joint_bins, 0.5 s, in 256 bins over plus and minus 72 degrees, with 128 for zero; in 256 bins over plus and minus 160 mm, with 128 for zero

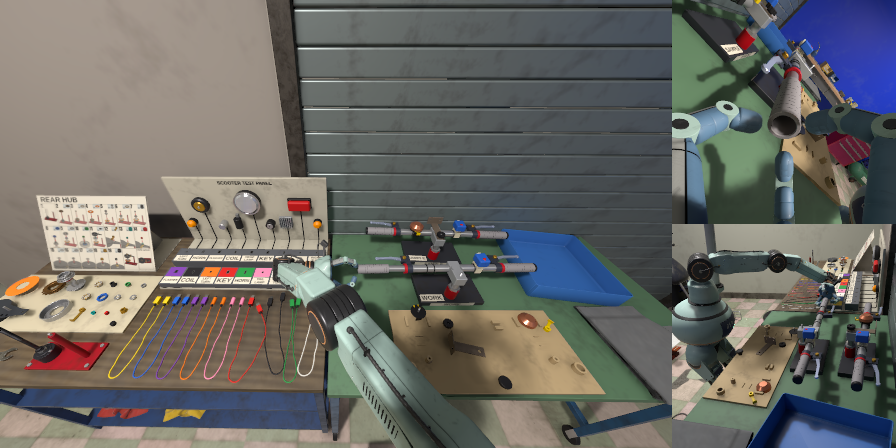R joints -32 82 35 -71 113 -158, 558 120 113, 3 -100 -9, -95 -6 32, 42, tips 0 -29 133, 25 15 132, -25 15 133. Torso joints 279. Base. Camera 58 208 739, 77 -2 -64, -3 -100 0

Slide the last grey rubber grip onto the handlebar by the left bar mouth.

130 128 128 128 129 127 76 128 128 128 128 128 128 128 128 128 128 128 128 128
